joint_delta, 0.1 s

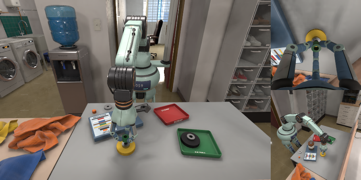R joints 8 55 53 1 63 4, 643 -95 62, 0 0 -100, 98 -22 0, 21, tips 0 -18 146, 16 9 146, -17 10 146. Torso joints 262. Base. Camera 1043 -61 480, -89 1 -46, 1 100 0

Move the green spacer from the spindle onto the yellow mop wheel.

R500513501500486500486t500512494i483490490m515492492 B500500500
